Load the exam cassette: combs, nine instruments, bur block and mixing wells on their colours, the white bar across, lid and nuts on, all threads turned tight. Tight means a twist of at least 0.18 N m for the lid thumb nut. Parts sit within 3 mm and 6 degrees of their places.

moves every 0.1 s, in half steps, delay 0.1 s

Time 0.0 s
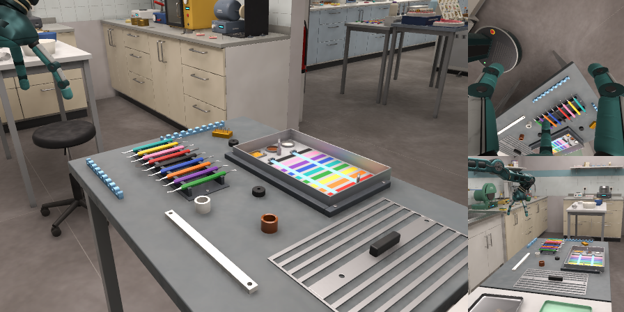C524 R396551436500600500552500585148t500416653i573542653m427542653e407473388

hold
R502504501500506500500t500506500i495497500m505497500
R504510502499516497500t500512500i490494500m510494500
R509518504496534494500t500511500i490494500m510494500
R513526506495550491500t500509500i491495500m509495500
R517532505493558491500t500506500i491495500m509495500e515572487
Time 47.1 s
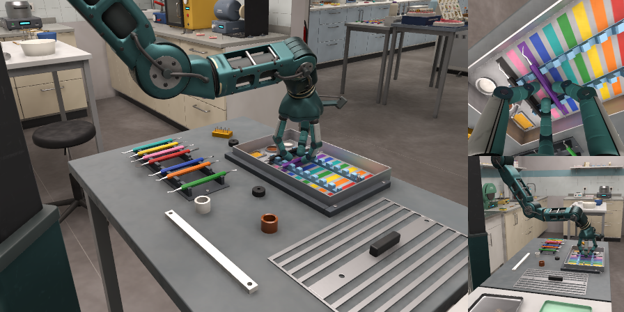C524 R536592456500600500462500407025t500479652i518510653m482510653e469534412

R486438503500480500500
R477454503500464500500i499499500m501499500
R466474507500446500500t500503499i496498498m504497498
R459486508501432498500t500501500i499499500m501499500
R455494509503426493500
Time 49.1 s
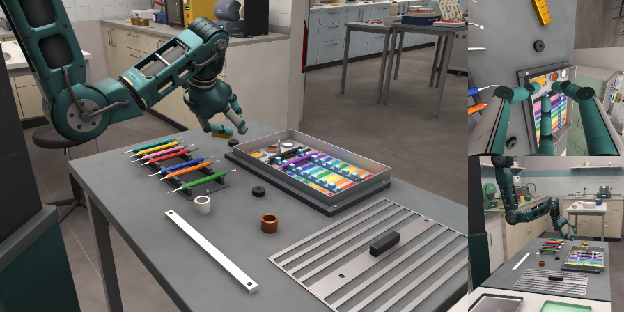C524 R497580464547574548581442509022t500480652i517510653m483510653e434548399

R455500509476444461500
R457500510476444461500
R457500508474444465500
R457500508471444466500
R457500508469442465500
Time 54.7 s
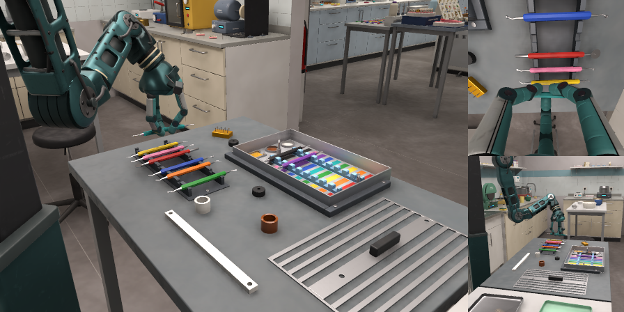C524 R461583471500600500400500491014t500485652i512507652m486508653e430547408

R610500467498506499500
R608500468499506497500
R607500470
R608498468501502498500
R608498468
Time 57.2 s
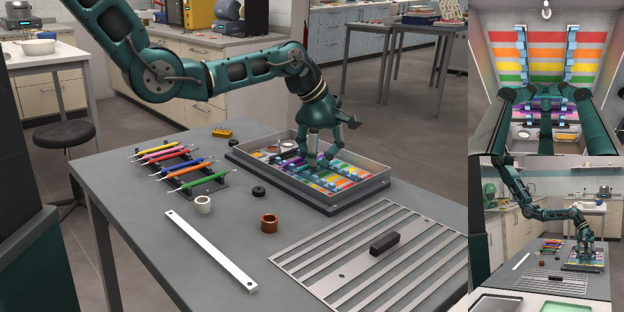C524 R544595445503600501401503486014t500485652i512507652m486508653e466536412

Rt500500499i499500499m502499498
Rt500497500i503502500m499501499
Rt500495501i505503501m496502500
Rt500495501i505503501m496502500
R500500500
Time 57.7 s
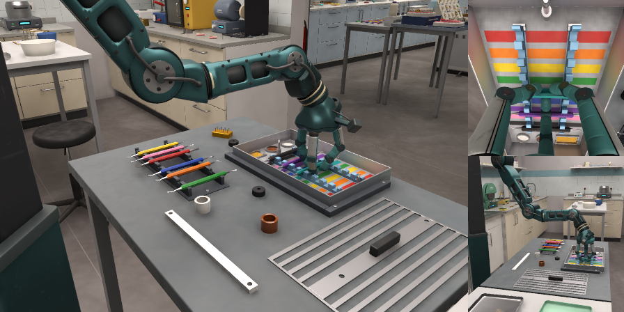C524 R544596445503600501401503486020t500481652i516509652m484509652e466536412

hold
hold
Ri502501500
hold
hold
hold
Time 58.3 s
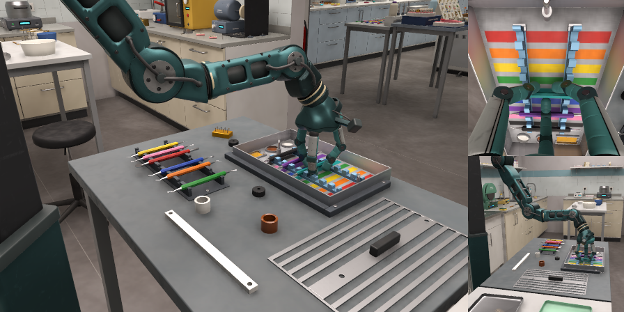C524 R544596445503600501401503486025t500479653i518510652m482511652e466536412

hold
R500486500
R497472501i502501501
R493450501i501500501
R481440505500502500500t500502500i498499500m502499500
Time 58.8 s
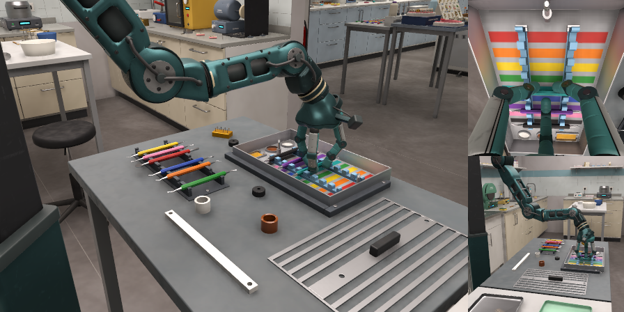C524 R544593445503600501401503486026t500479653i519511652m482511652e466536412

R451448512500506500500t500503499i496498499m504498499
R420470520499508502500t500501500i498499500m501499500
R400488524499510502500
R393496525499510502500
R389500526499508502500
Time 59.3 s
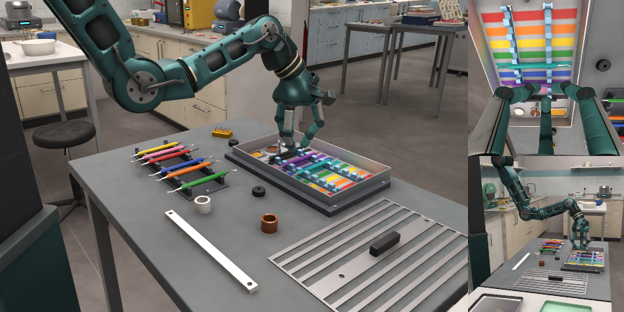C524 R527583450503600501400503492022t500481652i517510653m484509652e452542411

R390502527498506504500
R390502527
R393500525499502502500
R393500525
R390502527
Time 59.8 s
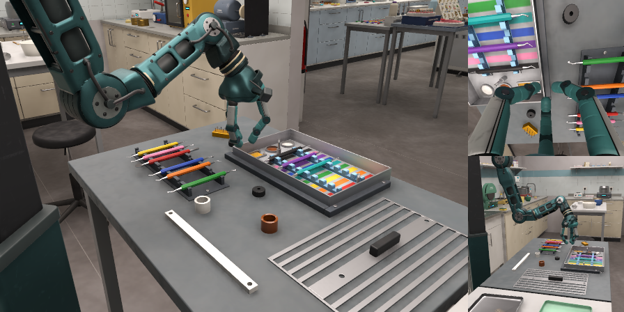C524 R498583456502600500400502496022t500481653i517510653m483510652e437547407

R390502527500498504500
R390500527500496504500
R392500527499492502500
R393502525499492502500
R398502523498492504500
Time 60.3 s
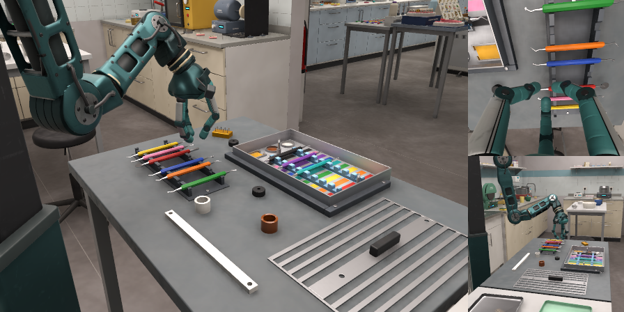C524 R470583464502600500400502492022t500481653i517510653m483510652e429548404

R410502522498492504500
R436504518499492502500
R461506509
R483506504
hold
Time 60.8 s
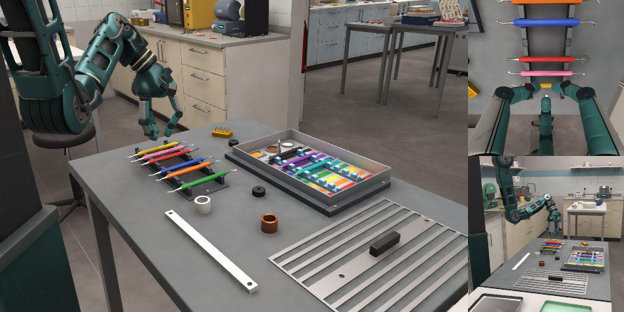C524 R452584468501600500401501487022t500481653i517510653m483510652e427548404

hold
hold
R500510504
R499522506501500503500
R500532504
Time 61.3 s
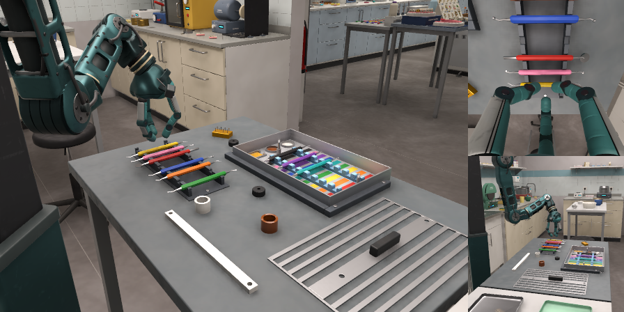C524 R452586468500600500401500487022t500481653i517510653m483510652e427548404

R502534501
R500530500
R500524500
R500518500
R500512500
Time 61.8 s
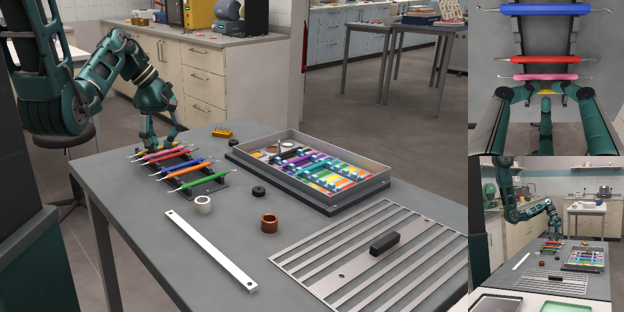C524 R452593469499600500401499487022t500481653i517510653m483510652e427548402

R500506500
hold
R500500500
Rt500505500i495497500m504498500
hold
Rt500505500i495497500m504498500
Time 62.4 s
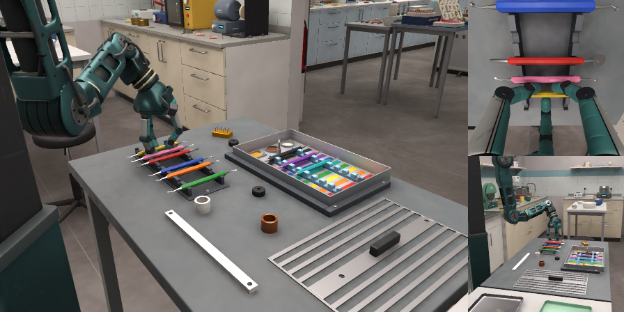C524 R452595469499600500401499487018t500483653i515509653m485509652e427548402

Rt500501500i498499499m501500500
Rt500502499i496498498m504498498
R500502500t500502498
Rt500504499i495497498m505497498
hold
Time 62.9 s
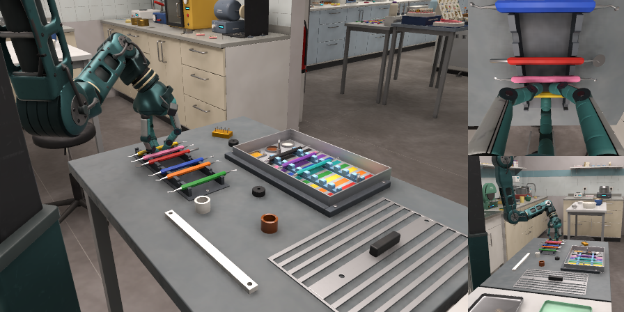C524 R452595469499600500401499487014t500485652i512507653m486508652e427548402

Rt500503499
hold
hold
R500486500
R502470501
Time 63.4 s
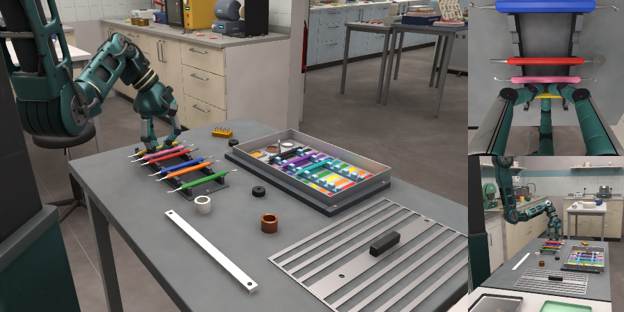C524 R452595469499600500401499487012t500487652i511507652m486508653e427548402

R514452497
R530442491500502500500
R563456480500506500500
R591478472498510499500
R607494466498510499500
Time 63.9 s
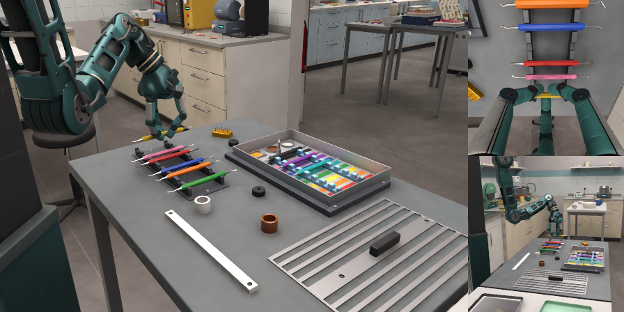C524 R461584466499600500401499490012t500487652i511506652m485508653e429548404

R611498465501510498500
R611500465501508498500
R609500465501506498500
R609500465499504497500
R609500465
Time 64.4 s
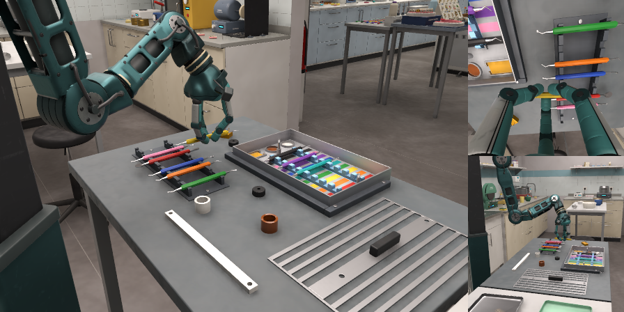C524 R489583456499600500400499497012t500487652i511506652m485508653e437547406

R610500467
R611500465
R609500465501498498500
R609500465501496498500
R609500465501492498500
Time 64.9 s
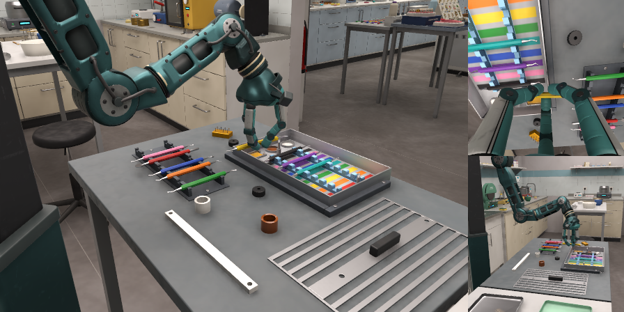C524 R518583447499600500400499497012t500487652i511506652m485508653e451543409

R609500465499492497500
R608500466498490499500
R603502468500490500500
R583516475501492498500
R556532481501494498500
